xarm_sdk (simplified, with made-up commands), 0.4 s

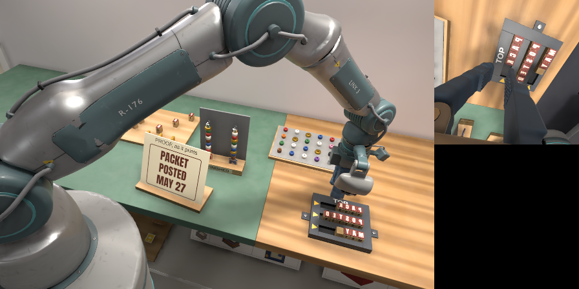R 286 -614 75, -4 1 -100, -97 25 4, 26. Base. Camera -249 -298 686, 76 0 -65, 2 -100 2
arm.set_servo_cartesian([286.2, -613.5, 75.0, 177.8, 0.0, -104.7])
arm.set_gripper_position(245)
base.move(0.0, 0.0, 0.0)

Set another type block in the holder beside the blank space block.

arm.set_servo_cartesian([378.2, -572.8, 131.2, 178.0, -0.1, -92.9])
base.move(0.1, -0.2, 0.0)
